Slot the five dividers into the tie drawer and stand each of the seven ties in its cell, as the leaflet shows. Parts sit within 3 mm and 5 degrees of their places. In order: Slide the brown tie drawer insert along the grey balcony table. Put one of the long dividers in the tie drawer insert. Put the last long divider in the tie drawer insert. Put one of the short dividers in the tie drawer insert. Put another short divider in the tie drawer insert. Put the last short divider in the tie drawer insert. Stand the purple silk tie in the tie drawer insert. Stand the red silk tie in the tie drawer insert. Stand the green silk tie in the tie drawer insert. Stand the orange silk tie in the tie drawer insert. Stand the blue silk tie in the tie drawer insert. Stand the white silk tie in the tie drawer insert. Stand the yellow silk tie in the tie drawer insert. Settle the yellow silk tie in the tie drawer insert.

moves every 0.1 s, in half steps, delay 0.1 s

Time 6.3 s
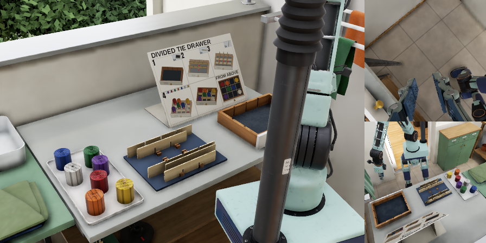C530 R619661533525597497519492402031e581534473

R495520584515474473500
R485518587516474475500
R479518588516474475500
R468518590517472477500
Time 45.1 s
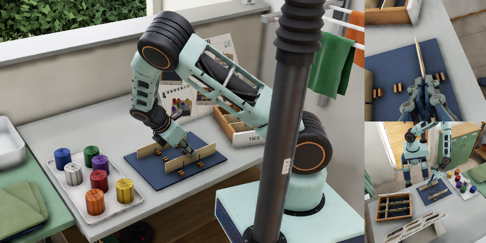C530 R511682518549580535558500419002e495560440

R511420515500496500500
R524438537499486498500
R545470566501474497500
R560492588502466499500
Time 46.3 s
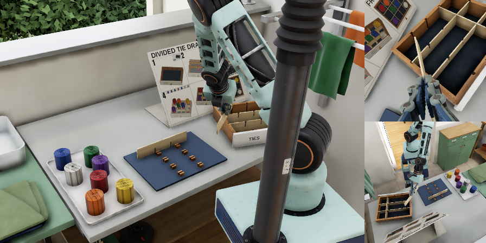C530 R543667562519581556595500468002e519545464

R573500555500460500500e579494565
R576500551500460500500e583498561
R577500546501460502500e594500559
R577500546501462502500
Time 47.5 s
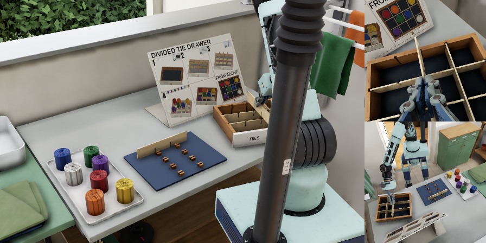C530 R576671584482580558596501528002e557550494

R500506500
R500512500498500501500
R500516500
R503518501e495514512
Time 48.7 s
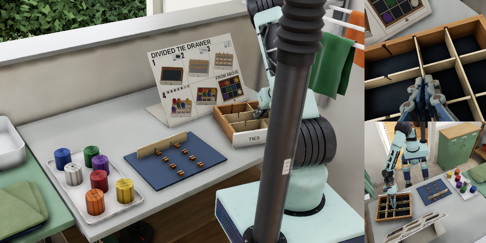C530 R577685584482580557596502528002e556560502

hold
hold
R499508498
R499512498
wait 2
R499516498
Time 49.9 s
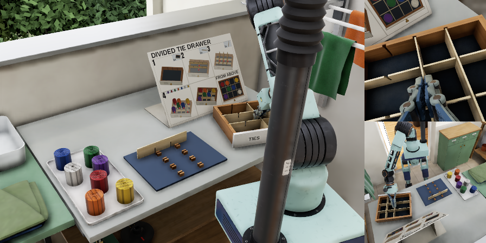C530 R577685584482579558596502528002e556560502

hold
hold
R499506498497498499510
hold
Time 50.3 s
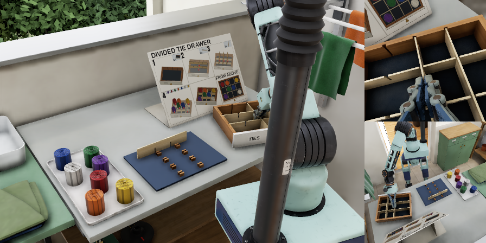C530 R576685584482579558596502528002e556560502

hold
R500500500
R500492500
R498466501
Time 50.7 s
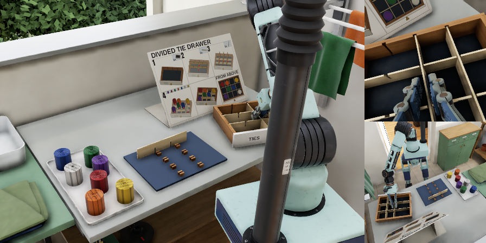C530 R576685584481580557596502529016e556560502

R493442500500502500500e493460467
R463442500500514500500
R429460504500524500500
R404480505500532500500
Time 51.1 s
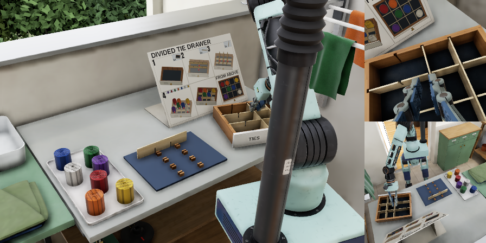C530 R571675584485580558598502522016e554553496

R394496503502534499500
R390502501502536499500
R386502499500536500500
R390500494500538500500
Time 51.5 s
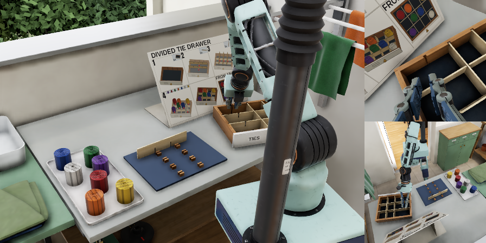C530 R548674584501580560600501496016e538551488

R392502484502538499500
R391502470502538499500e417524460
R399502461502536499500
R407500450502536499500
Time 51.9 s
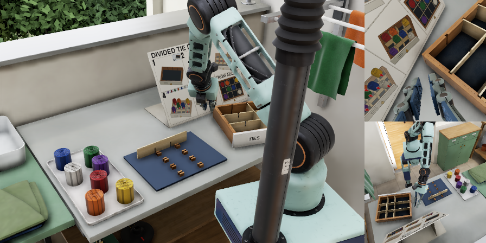C530 R525674579519580557595501468016e520555480

R411504438500534500500
R416502426500532500500
R424502419500532500500
R426502416502532499500
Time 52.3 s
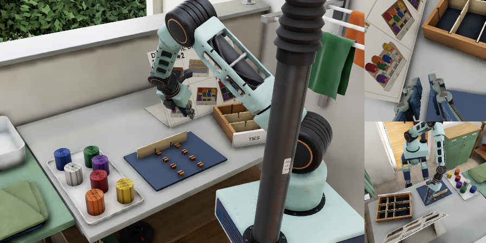C530 R507674565533579551584500445016e508559471

R426504416501532497500
R428504415499532498500
R432504417500532500500
R441502430500526500500
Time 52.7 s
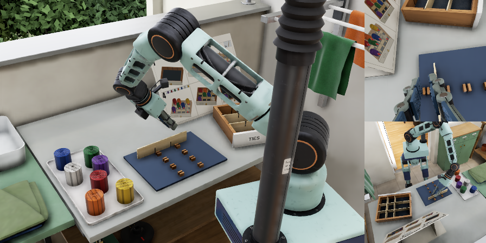C530 R491675546545579542568500426016e499564462

R456502447500520500500
R477502472
hold
R501500502
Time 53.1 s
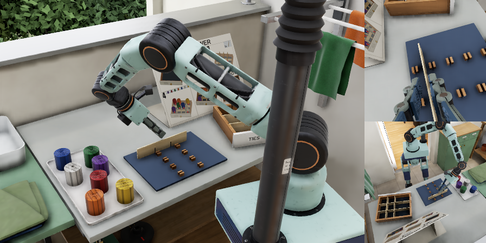C530 R483675537550578536558500419016e494569457

hold
hold
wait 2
R499500503
hold
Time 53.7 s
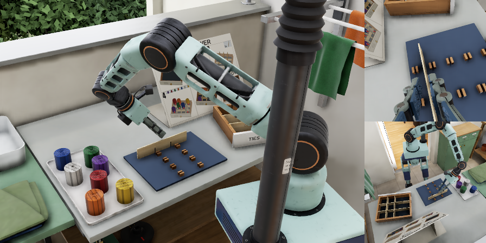C530 R483675537550579536559500419016e494569458

hold
hold
R510518506500502500500e502508515
R518538511
R515546510
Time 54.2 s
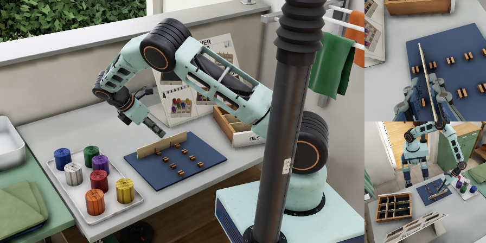C530 R484676538550579536558500419016e495569459

R504540502
R500524500
R500508500
hold
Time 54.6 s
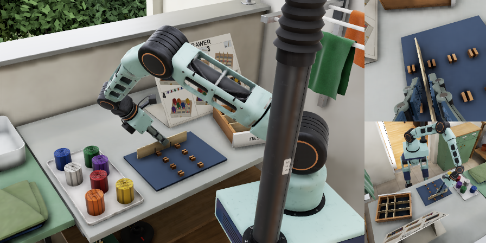C530 R486685539551579536558500418016e493574461

hold
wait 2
R500500500500500500484
hold
hold
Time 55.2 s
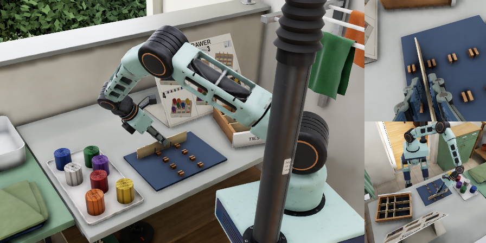C530 R486685539550579536558500418015e493574461

hold
hold
hold
R500484500
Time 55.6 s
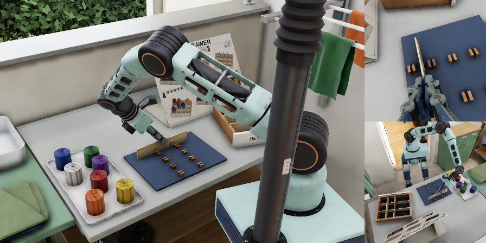C530 R486685539550579536558500418002e493574461

R500454500
R504430502
R509422508
R524438530499494498500
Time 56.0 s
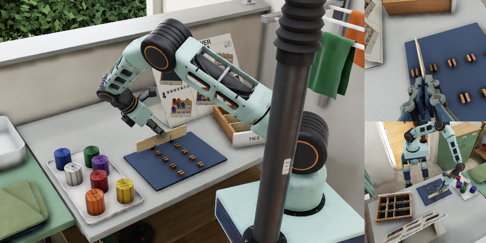C530 R486676539550579536558501419002e495568460

R547464558499484498500
R563488577500476500500
R566496582500474500500
R566498582500476500500
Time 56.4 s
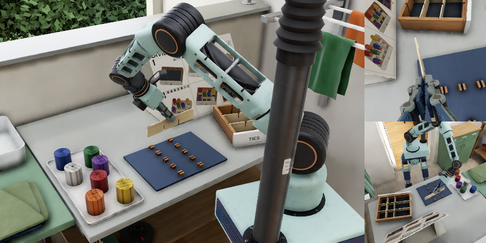C530 R495667550546579541566500425002e502561463

R566500582500476500500
R568500583503474501500
R567498581503474501500
R573498576500474500500
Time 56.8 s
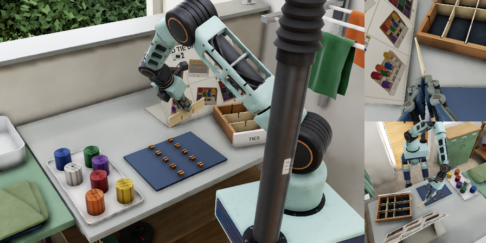C530 R509667568538579549579500439002e509558470

R582500563500474500500
R580500546501470502500
R566498527501466502500
R558500513500466500500
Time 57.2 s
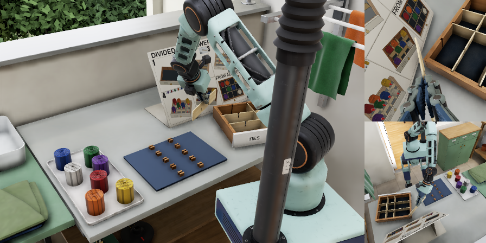C530 R526667582526579556590500457002e519554478

R556500505500466500500
R560500500500464500500
R562500492500462500500
R560500488500464500500
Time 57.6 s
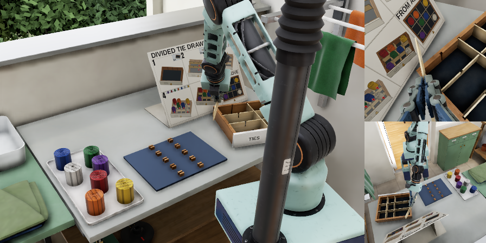C530 R539667584510579561598501482002e530549481

R562500487500464500500e560484516
R562502487498464501500
R561502486498466501500
R555510487500470500500
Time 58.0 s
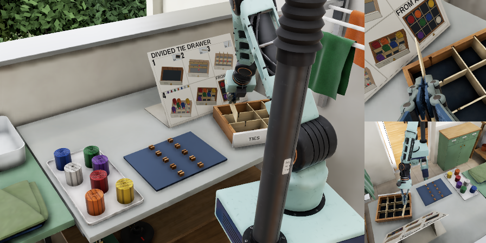C530 R552667581493578562599501510002e543545484

R540524489500478500500
R522526494500488500500
R509514499
hold
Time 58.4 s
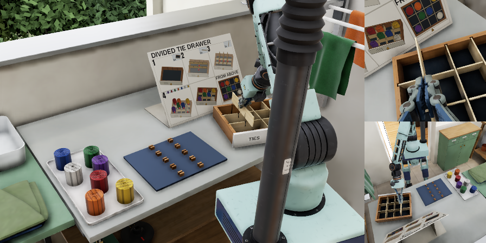C530 R560671579482578560596502527002e551547489

R500500500499500498500
hold
hold
R499506498
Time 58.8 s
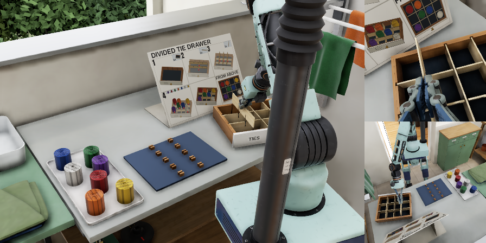C530 R561671579482578559596501528002e551547489

R501512497498498501500
R501516497
R500516500
R500522500
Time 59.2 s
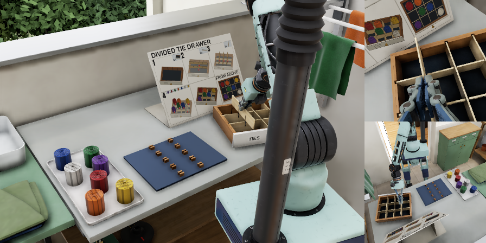C530 R561673579481579558596502529002e551548490

R500528500e485524518
R501536502
R500540500
R500534500
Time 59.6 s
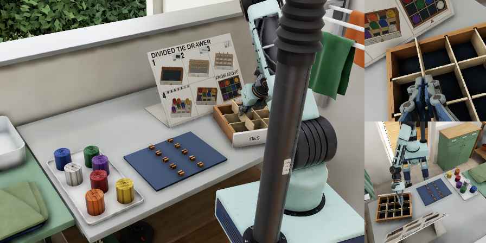C530 R561679579481579558596502528002e548553494

R498526501
R500514500
hold
hold
